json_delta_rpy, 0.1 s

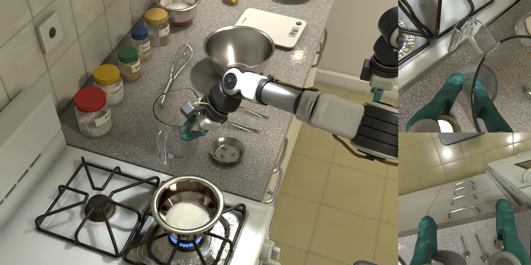R 339 -34 206, 0 0 -100, 0 100 0, 72. L 730 122 114, 58 23 -78, 58 -79 20, 3. Camera 405 854 939, 26 -65 -72, -93 -36 -1

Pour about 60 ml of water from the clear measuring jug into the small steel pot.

{"left": {"position": {"x": 0.4, "y": 5.0, "z": 1.3}, "rotation": {"roll": 0.0, "pitch": 0.0, "yaw": -4.4}, "grip": 0.00}}
